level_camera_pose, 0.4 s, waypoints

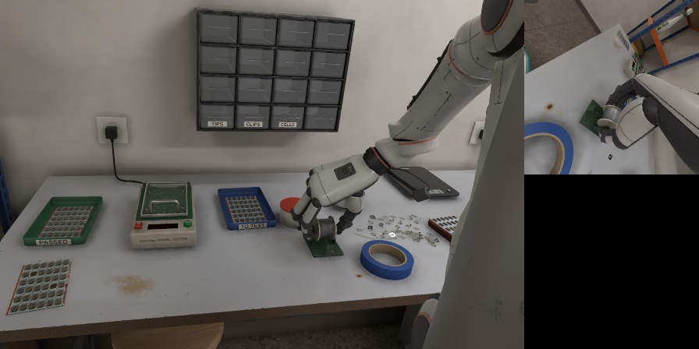R 172 468 753, -6 95 31, -98 0 -20, 51, tips 21 26 176, 34 98 178, 9 98 178, -14 60 80, -31 59 72. Camera 515, 3 41 91, 100 -7 0
R543617438494595531402500480051t500500500i500500500m500500500r500500500l500500500

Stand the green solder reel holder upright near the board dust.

R539604437494595531402501480036t502529494i498484496m499485495l501500501
